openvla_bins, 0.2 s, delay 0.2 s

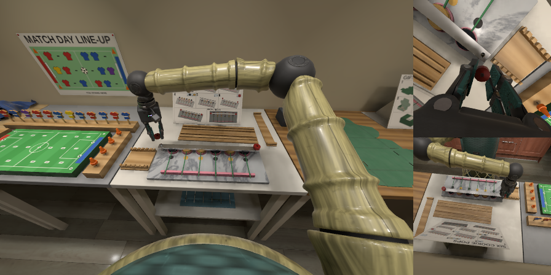R -231 -17 638, 0 74 67, -94 23 -26, 28. Camera 502, 0 -76 -66

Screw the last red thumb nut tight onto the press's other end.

130 129 126 128 125 126 59
